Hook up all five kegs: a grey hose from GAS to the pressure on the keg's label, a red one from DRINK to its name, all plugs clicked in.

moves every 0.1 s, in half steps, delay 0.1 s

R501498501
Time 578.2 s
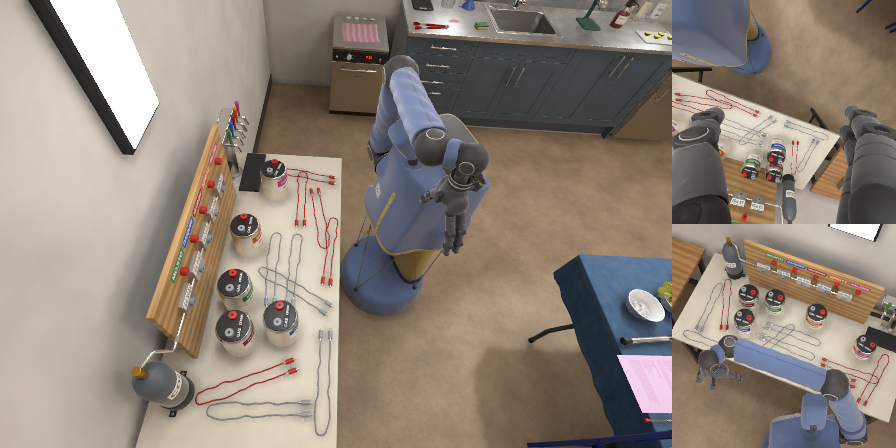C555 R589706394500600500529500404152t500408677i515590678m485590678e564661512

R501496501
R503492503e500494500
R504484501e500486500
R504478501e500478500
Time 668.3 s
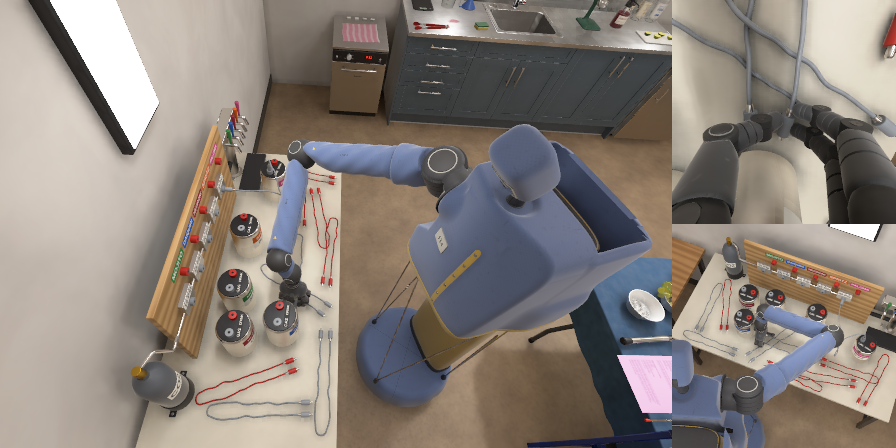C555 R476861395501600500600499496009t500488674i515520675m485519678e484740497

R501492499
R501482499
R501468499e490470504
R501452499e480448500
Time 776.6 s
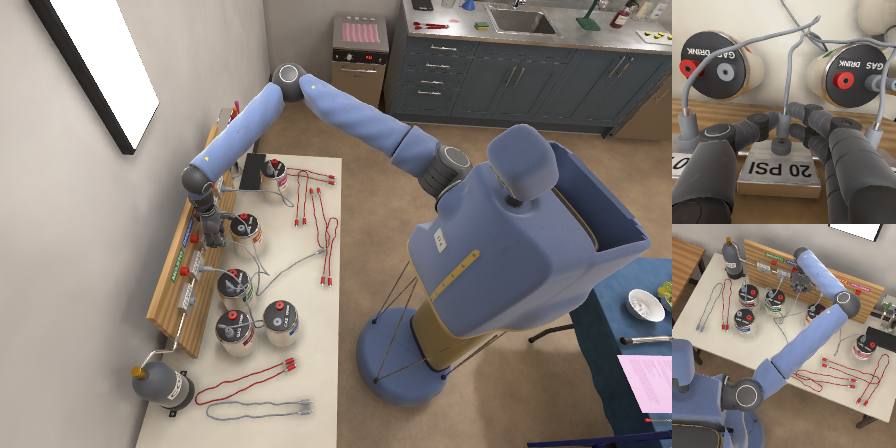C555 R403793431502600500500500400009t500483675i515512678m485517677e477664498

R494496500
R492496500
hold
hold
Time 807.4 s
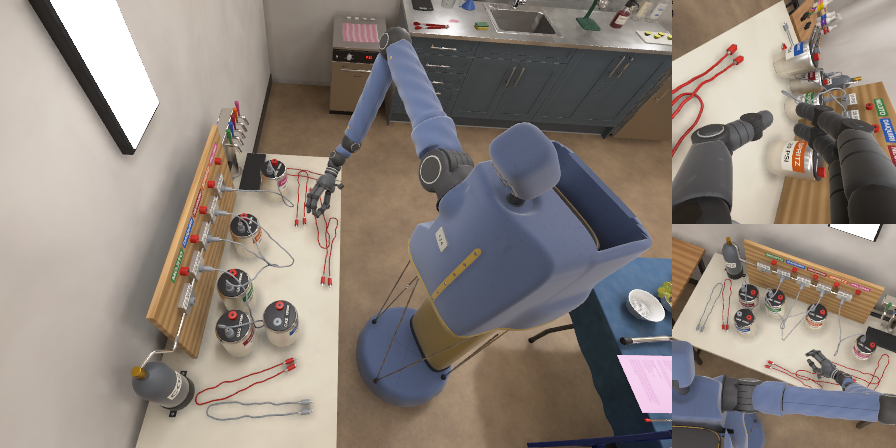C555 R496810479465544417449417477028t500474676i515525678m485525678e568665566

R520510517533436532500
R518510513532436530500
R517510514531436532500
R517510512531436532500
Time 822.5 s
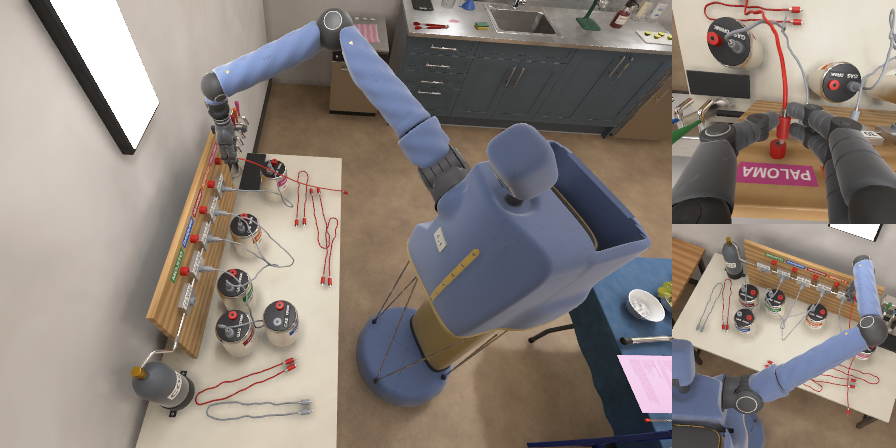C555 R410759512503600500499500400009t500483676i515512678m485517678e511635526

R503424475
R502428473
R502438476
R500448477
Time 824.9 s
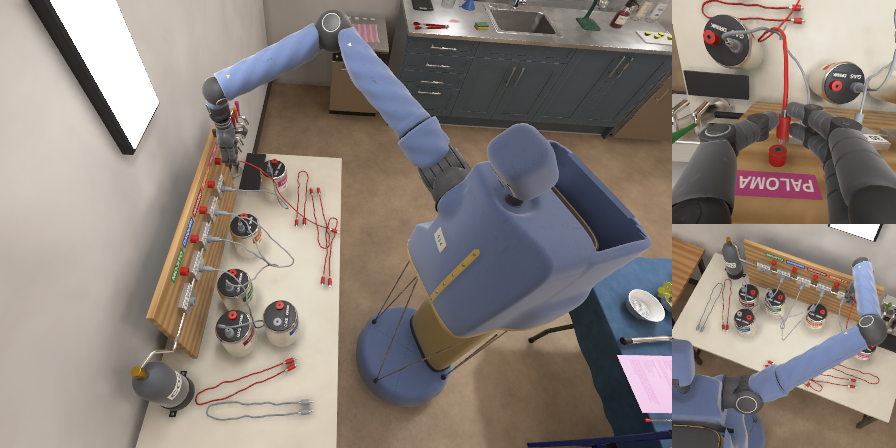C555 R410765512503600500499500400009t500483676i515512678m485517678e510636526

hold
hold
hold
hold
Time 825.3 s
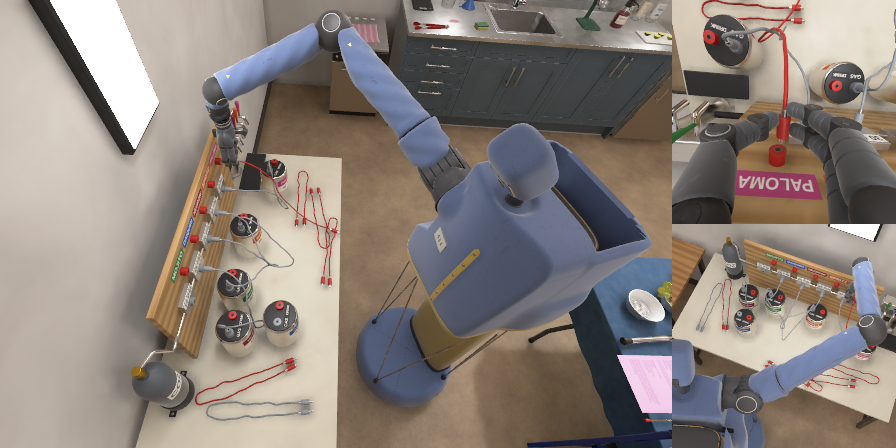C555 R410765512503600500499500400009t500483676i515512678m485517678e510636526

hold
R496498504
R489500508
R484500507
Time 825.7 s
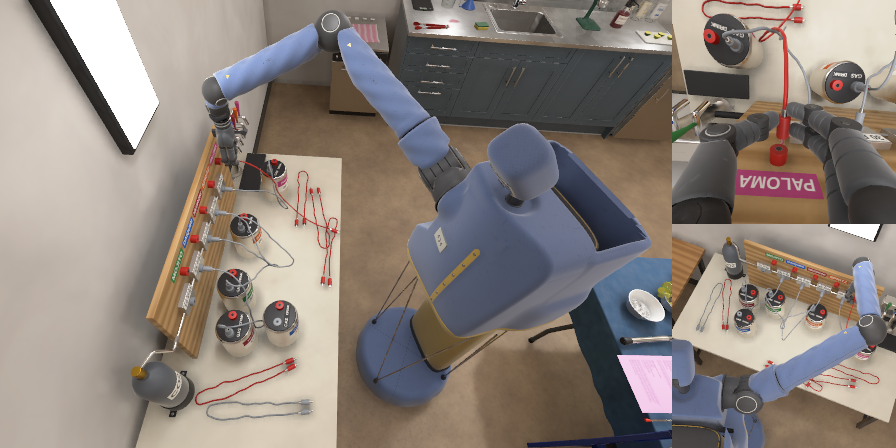C555 R409765512503600500499500400009t500483676i515512678m485517678e509636526

R486500500
R490502498
R496502499
R499502499
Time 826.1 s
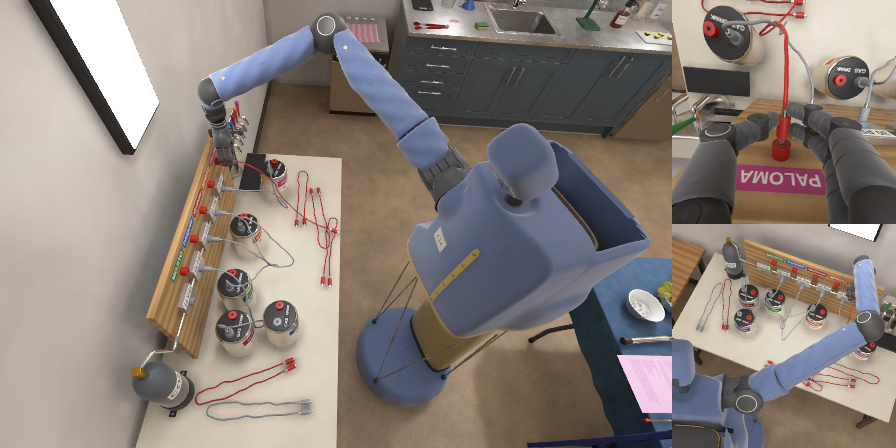C555 R405766514504600500499500400009t500483676i515512678m485517678e506637523

R499502499
R496500499
R494496497
R494494497
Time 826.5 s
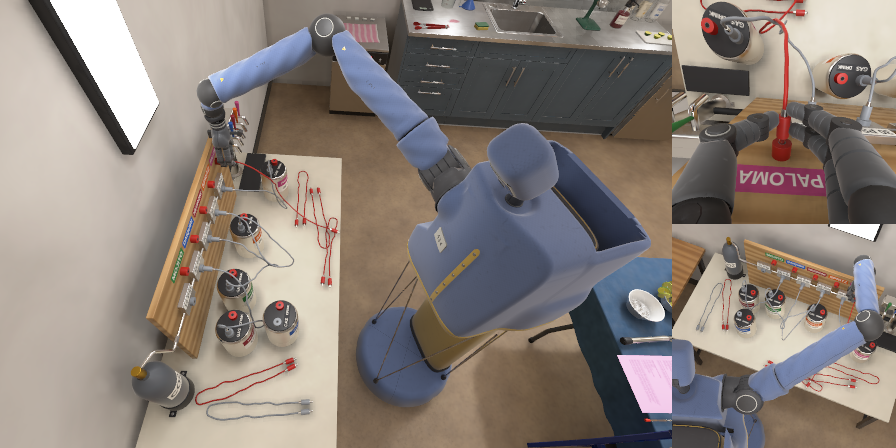C555 R404767514504600500499500400009t500483676i515512678m485517678e505637522

R496494499
R496494499
hold
hold
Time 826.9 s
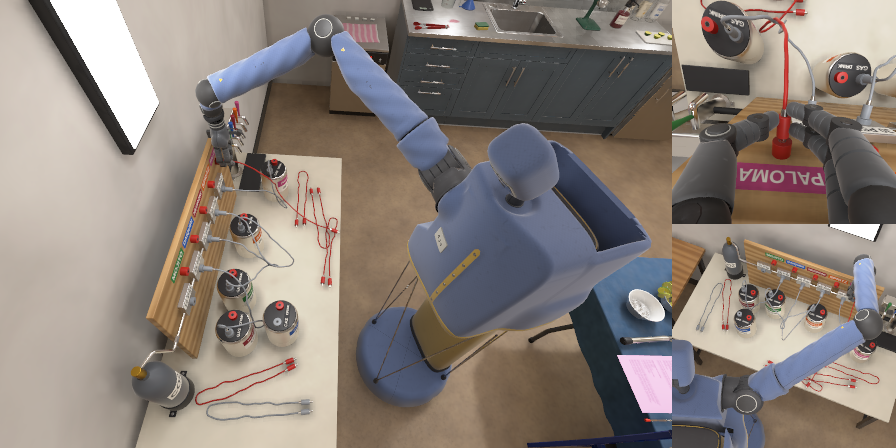C555 R403767514504600500499500400009t500483676i515512678m485517678e504638521

R490496498
R484496498
R479494498
R476494498
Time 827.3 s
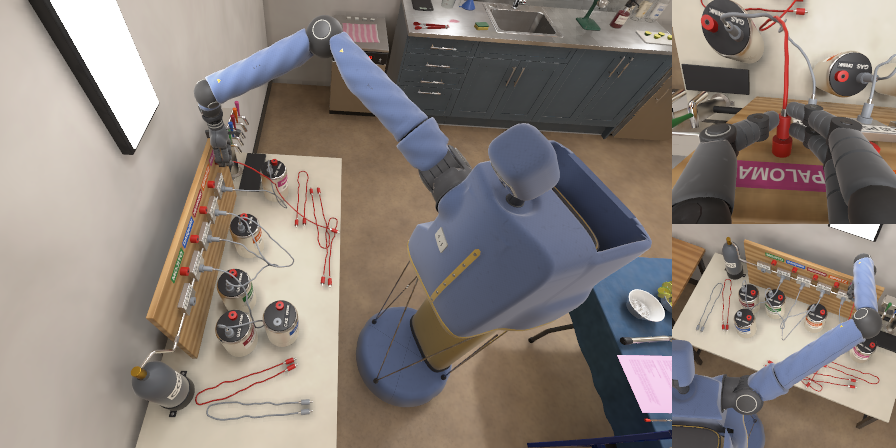C555 R402767514504600500499500400009t500483676i515512678m485517678e503638520

hold
R482496498
hold
hold
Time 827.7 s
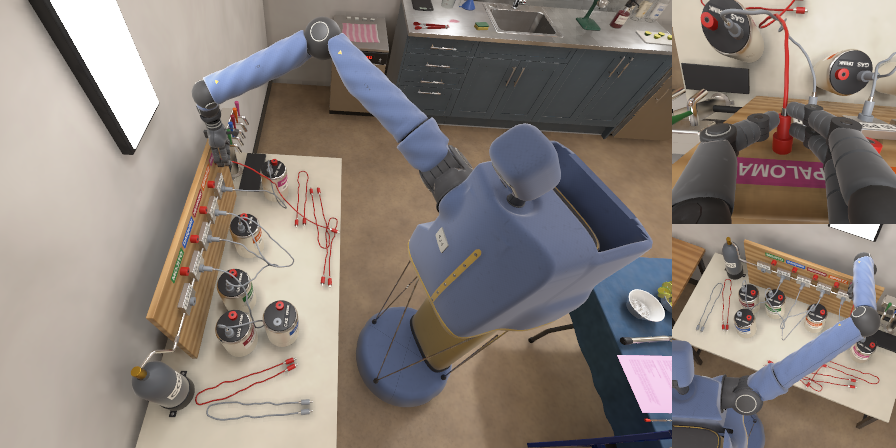C555 R401767514505600500499500400009t500483676i515512678m485517678e501638518

hold
hold
R499494499
R509492497
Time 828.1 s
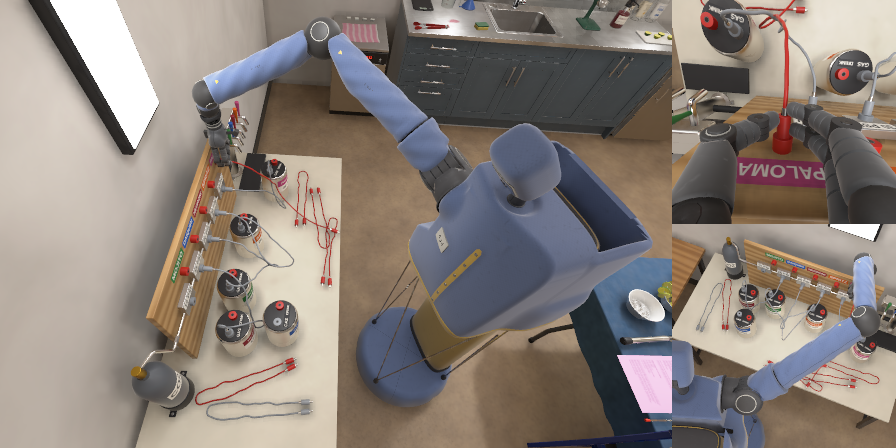C555 R401767514504600500499500400009t500483676i515512678m485517678e501638518

R510494499
R509494497
hold
hold
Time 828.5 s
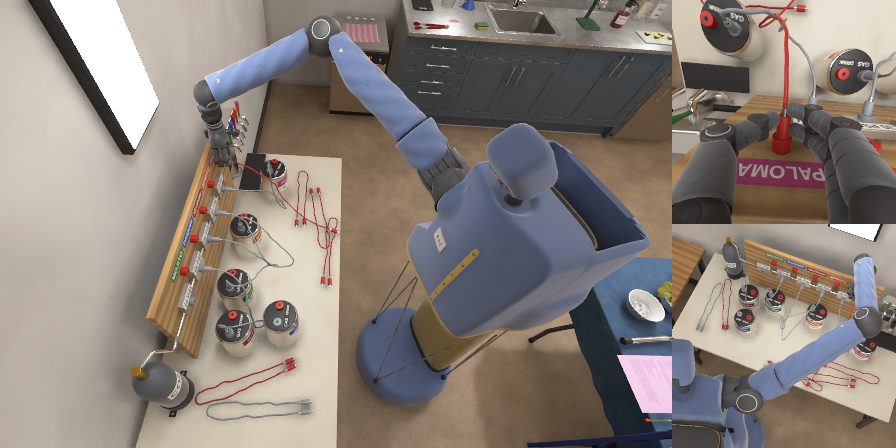C555 R401767514503600500499500400009t500483676i515512678m485517678e503638520

Rt500521490i500483492m500482492
R506494497t500509495i500495496m500492496
Rt500496500i500507500m500503499
Rt500492501i500512501m500507500
Rt500491501i500512501m500507500
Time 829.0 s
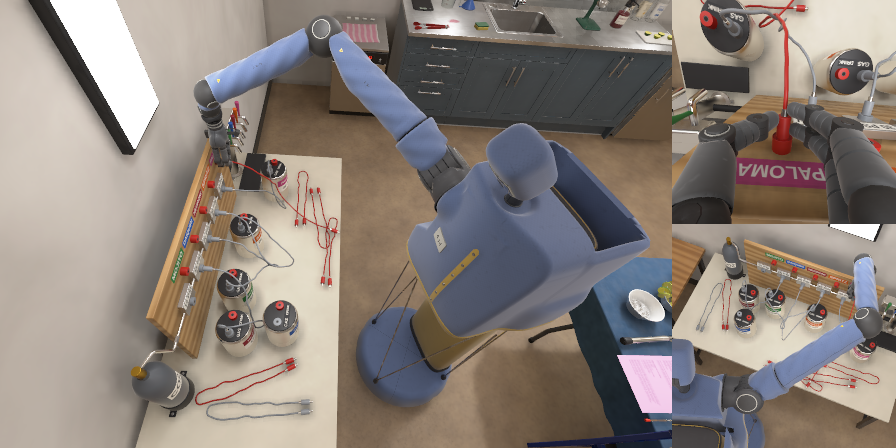C555 R401767514503600500499500400012t500482675i515514677m485518678e503638520

Ri500507501
Rt500498500m500502500
hold
R501496499
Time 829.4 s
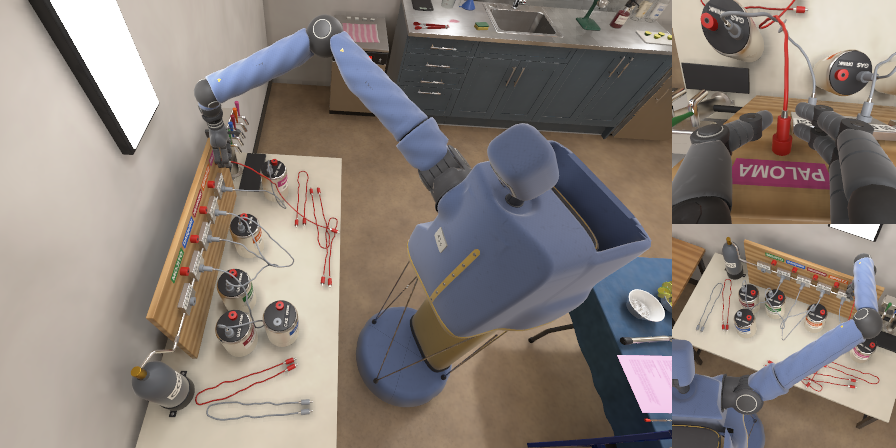C555 R402767514503600500499500400028t500473676i515524678m485524678e503638520

R501496499
R504492499
R509484497
R511472497
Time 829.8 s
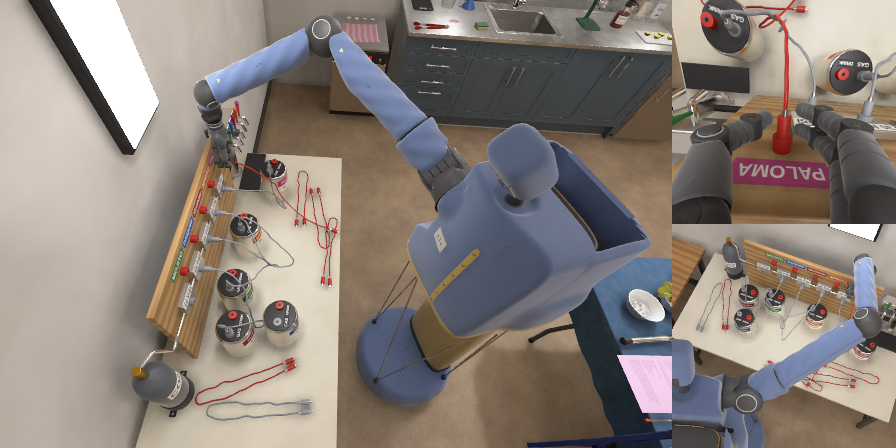C555 R402767514503600500499500400028t500474676i515524678m485525678e503637520

R513462499
R513464499
hold
hold
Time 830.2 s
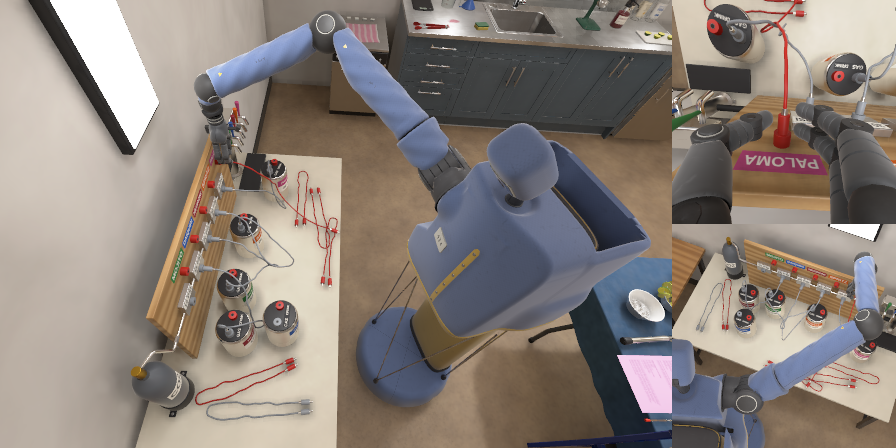C555 R403761514503600500499500400028t500474676i515524678m485525678e506634521

hold
hold
R524488496500484500500
R550484494499464499500e524492519
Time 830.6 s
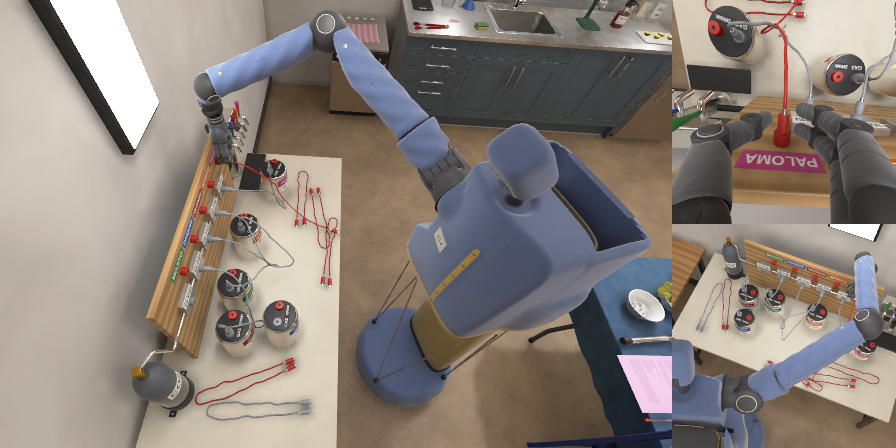C555 R403761514503600500499500400028t500474676i515524678m485525678e506634521

R572490491499448499500
R588506490497440497500
R601528483496434496500
R605546479496432496500
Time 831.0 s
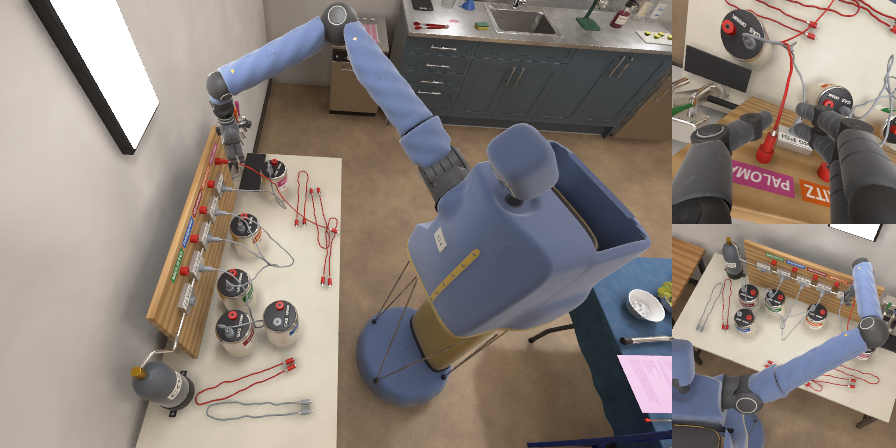C555 R417760512504600500533499406028t500474676i515524678m485525678e515631528

R606556478496432496500
R604562478496434496500
R602564476497438497500
R601566478497440497500
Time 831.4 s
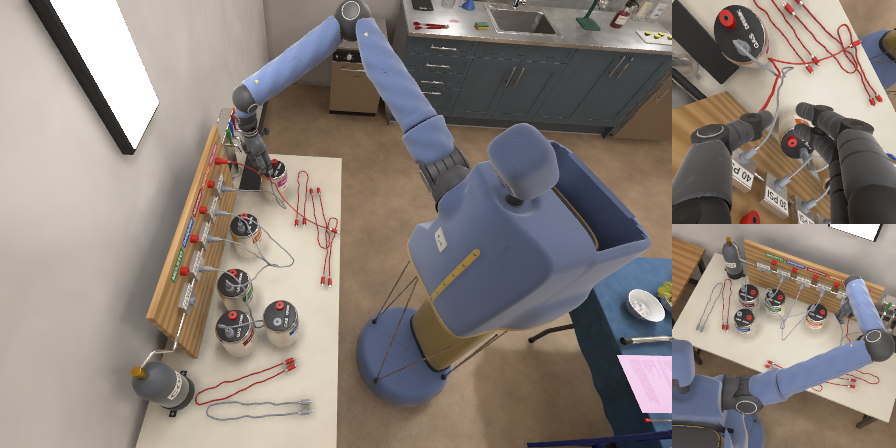C555 R438772508506600500575495434028t500474676i515524678m485525678e525631536

R601568478497442497500
R601570478497442497500
R601570478496442499500
R598568478496444499500
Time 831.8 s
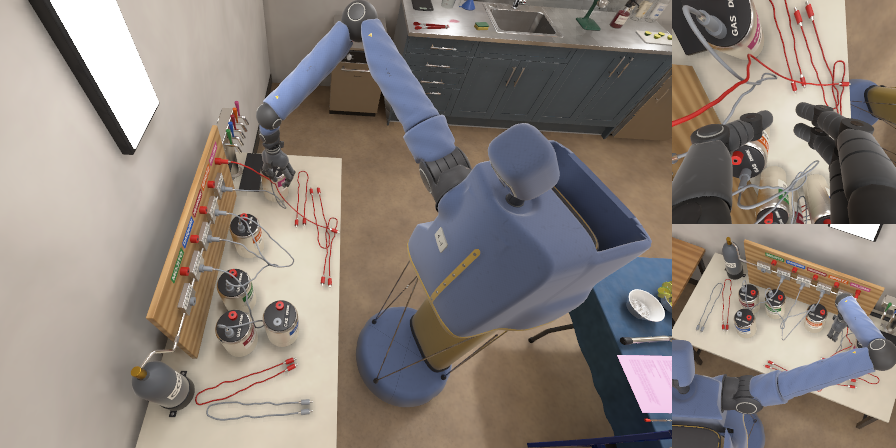C555 R459788503508600502596493472028t500474676i515524678m485525678e531635541

R598568478496444499500
R599570476497444500500
R599570476497444500500
R598570478497444500500
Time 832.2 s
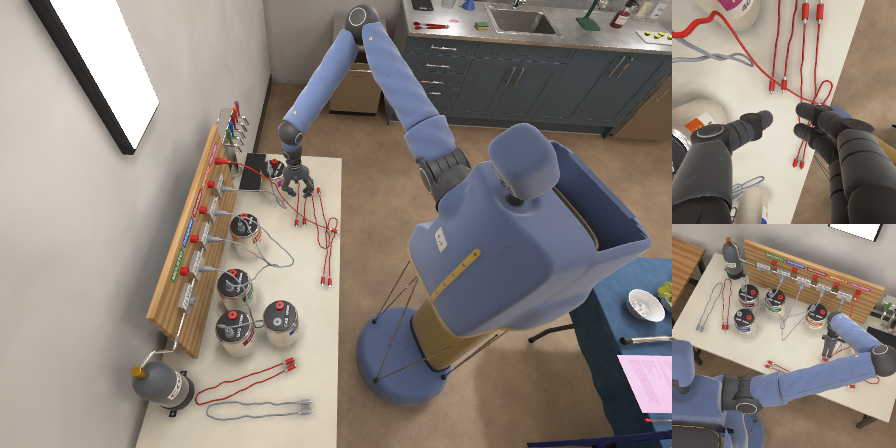C555 R480803499507600503599493514028t500474676i515524678m485525678e533640545

R598572478494442500500
R597572479496442501500e501548518
R595574480496442501500e500556520
R589574480496442501500e504566524
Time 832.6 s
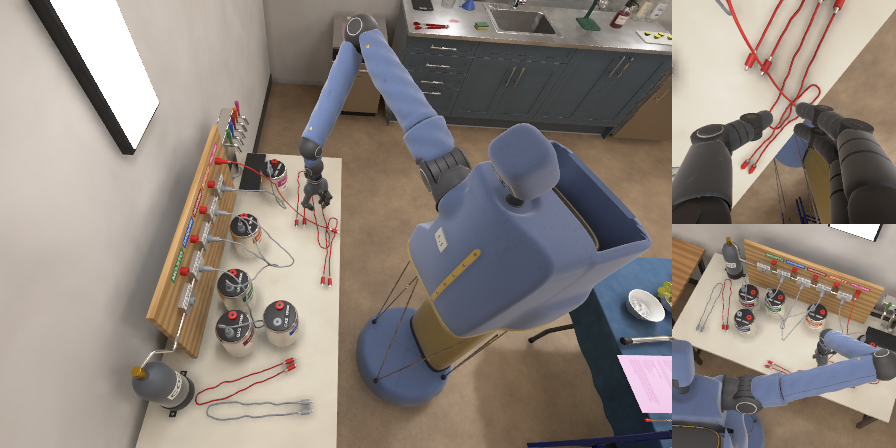C555 R500820494505600503584494554028t500474676i515524678m485525678e533649549

R581574483494442503500
R571572484496444504500
R555564488496450504500
R541558491496456504500
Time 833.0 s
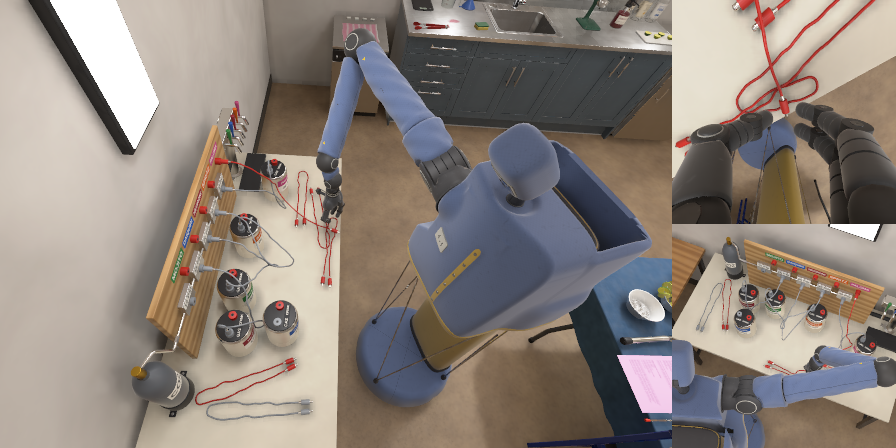C555 R517836491502600502554497584028t500474676i515524678m485525678e535664554

R524550493497462503500
R516542496497470503500
R507522499499482501500
R504506499
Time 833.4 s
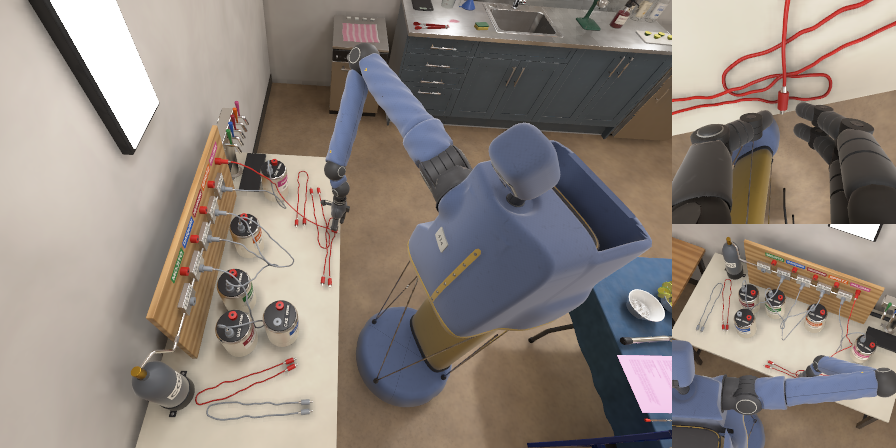C555 R523848490500600500528500596028t500474676i515524678m485525678e540678559

hold
hold
R492510500500504500500
R482522501500506500500
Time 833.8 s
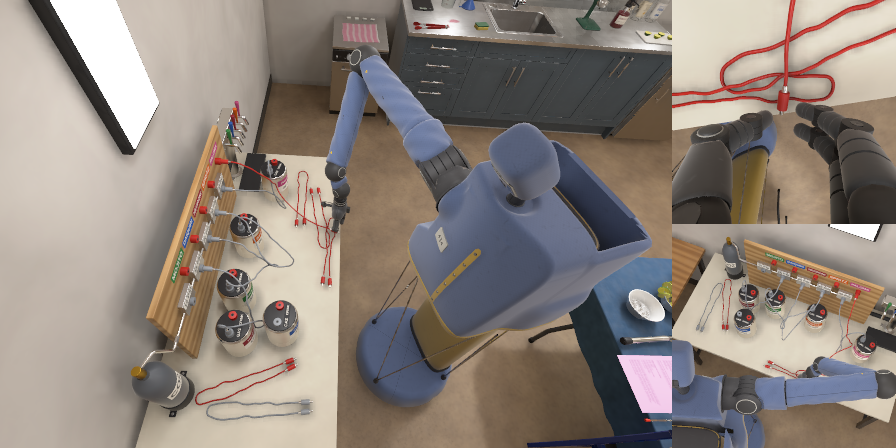C555 R523849490500600500525500597028t500474676i515524678m485525678e541679560

R477530502500508500500
R480528503500506500500
R489526500501504501500
R496524499501502501500
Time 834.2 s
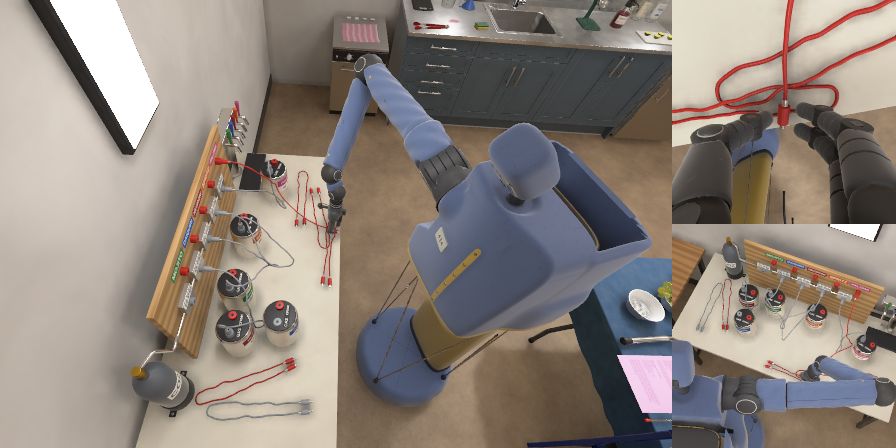C555 R519854490500600500529500596028t500474676i515524678m485525678e547690563

R500522497
R501518499
R501510499
hold
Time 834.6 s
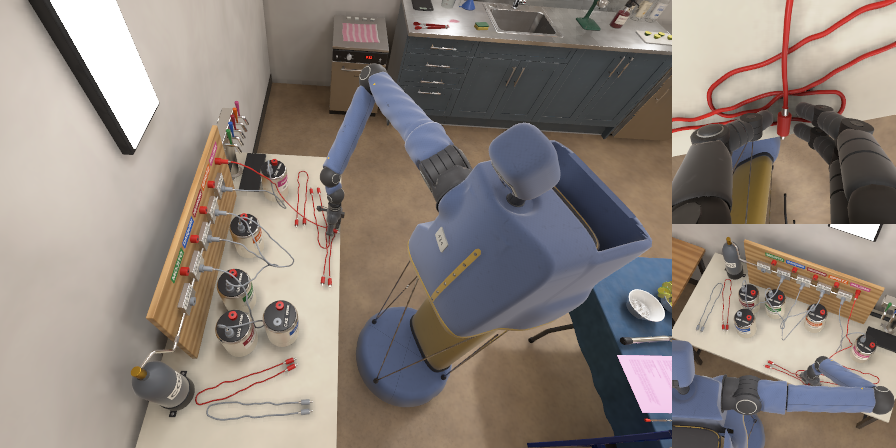C555 R518860490501600500531500595028t500474676i515524678m485525678e553700564

hold
hold
R503500497t500504500i500494500m500496500
hold
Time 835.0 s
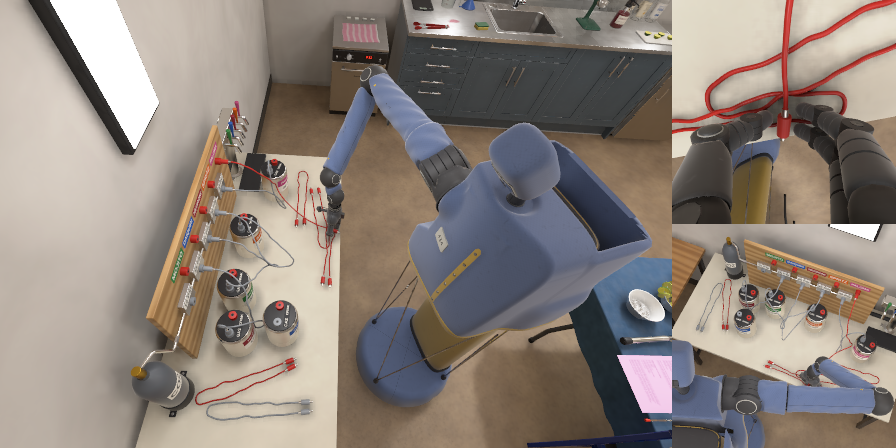C555 R518861490500600500530500595028t500474676i515524678m485525678e554701565

R501502499t500504500m500496500
R501502499t500504500i500494499m500495500
Rt500504500i500494500
R501500499t500504500m500495500
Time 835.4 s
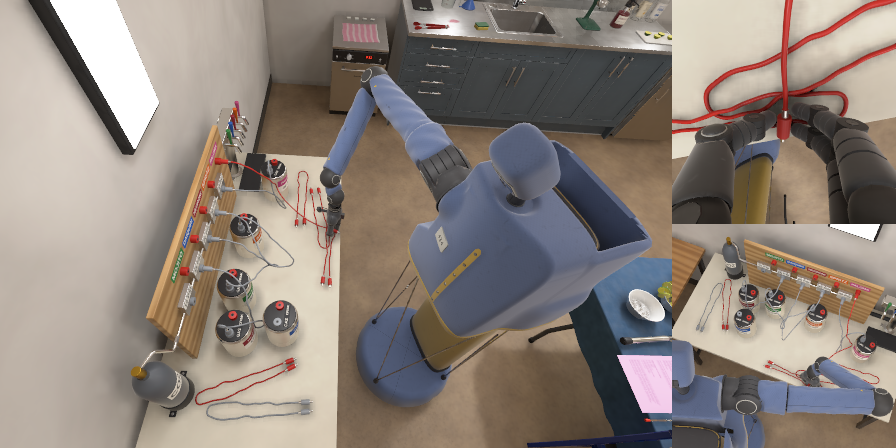C555 R518861490500600500531500595018t500479676i515518678m485520678e554703565

Rt500501500i500495500m500499500
Rt500499500i500495500
Rt500505498i500496498m500495498
Rt500515494i500489495m500488495
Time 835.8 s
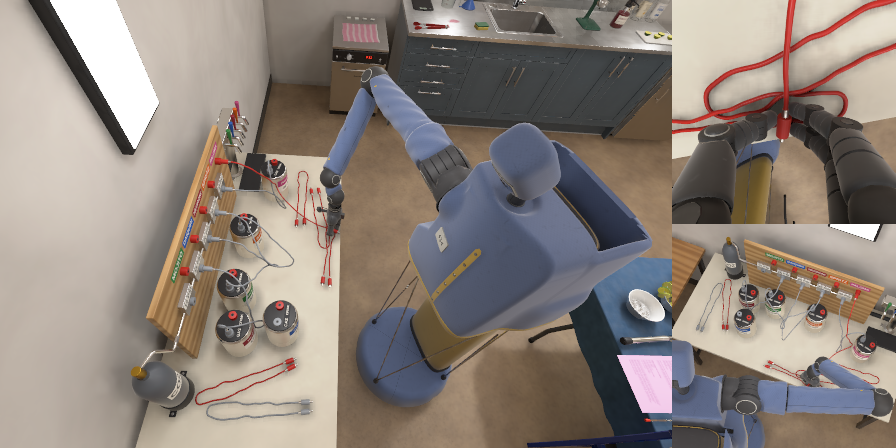C555 R518861490500600500531500595014t500480677i515513678m485519678e554703565

R501498499t500524490i500483492m500481493
R501496499t500525488i500482491m500480492
R501494499i500482492
R503490497
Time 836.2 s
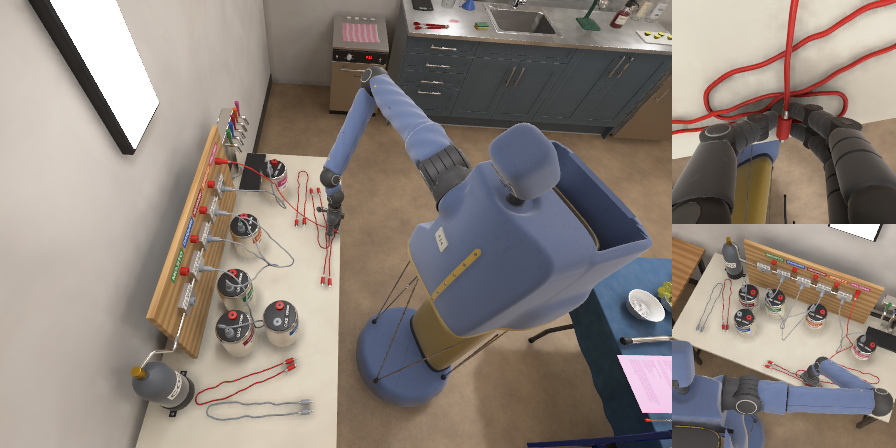C555 R518861490500600500530500595009t500483676i515512677m485517678e554703565

R503480497
R503470497
R501454499
R503446500e437398475
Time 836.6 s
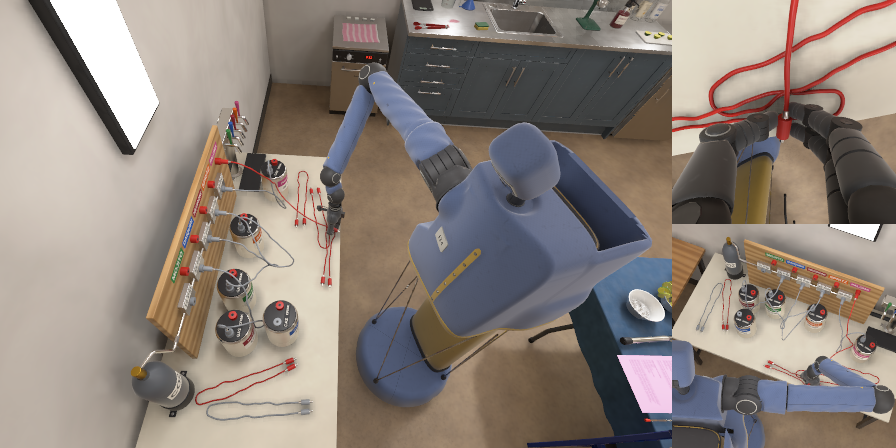C555 R518858490500600500530500595009t500483675i515512677m485517677e551697564

R501460499
hold
hold
R503498500
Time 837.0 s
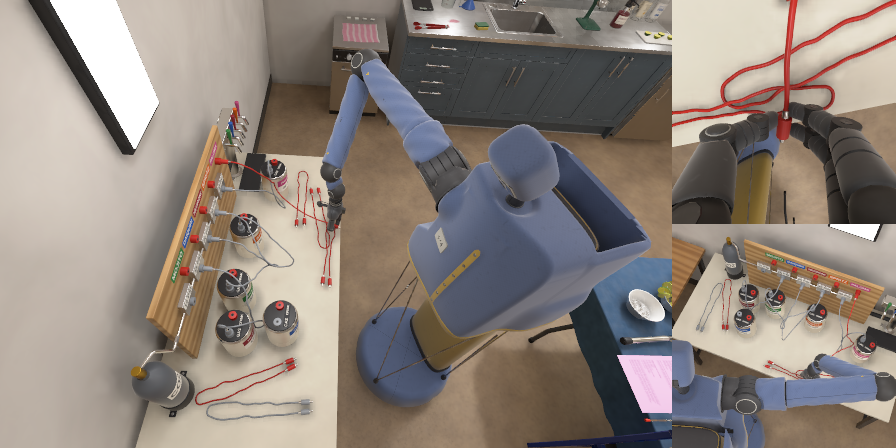C555 R518851490500600500531500595009t500483675i515512677m485517677e543683561

hold
R501494501500502500500
R500482517503514500500
R500470528506528500500
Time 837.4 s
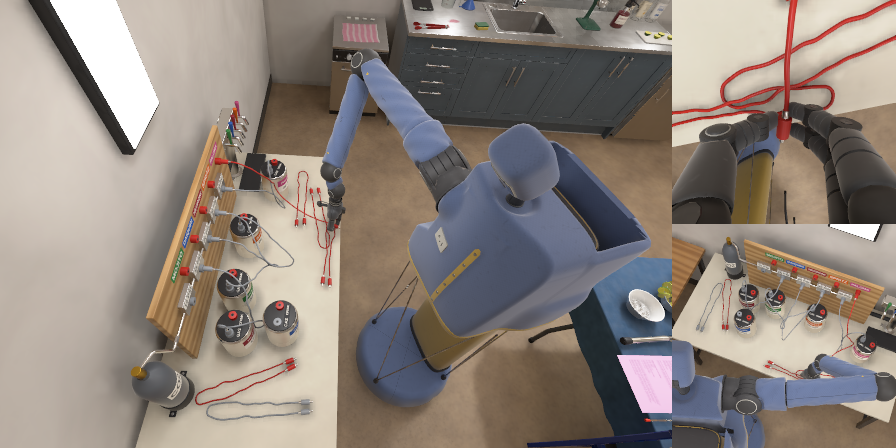C555 R518850491500600500531500595009t500483675i515512677m485517677e542682560

R496466507504546499500
R490468476503558494500
R485470453500558494500
R484474443499550496500
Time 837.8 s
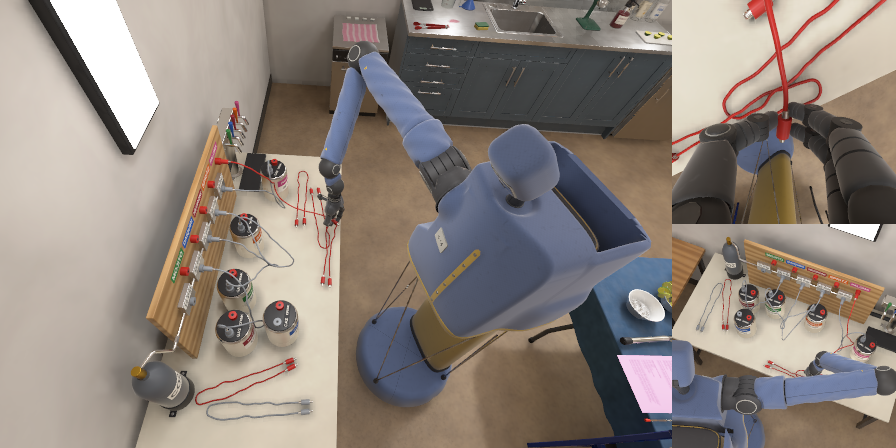C555 R517844492502600502559497581009t500483675i515512677m485517677e540676559

R482476445496544496500
R488472470497538497500
R490468498499534501500
R491466511500532503500e461394474
